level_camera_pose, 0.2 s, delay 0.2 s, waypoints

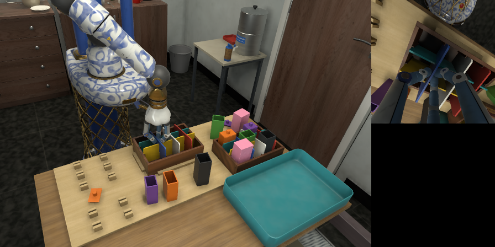R -65 661 760, -1 100 -2, 88 2 47, 4, tips 0 -12 147, 8 6 146, -6 6 146. Base. Camera 758, 3 61 79, 100 -6 0
R484665440499600498588502547004t500500500i500500500m500500500 B500500500

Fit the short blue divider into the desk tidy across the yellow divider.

R484664440499600498588502547007t500499499i501501499m499501499
